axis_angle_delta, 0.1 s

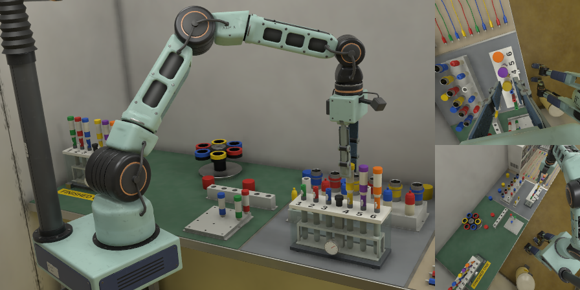R 524 -240 1103, -1 0 -100, -96 -27 1, 32. Base. Camera -589 -1055 1640, 62 72 -32, 74 -67 -7

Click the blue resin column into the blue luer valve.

position: 0.0 0.0 1.6; rotation: 0.38 -0.92 0.03 0.1
base: 0.0 0.0 0.0
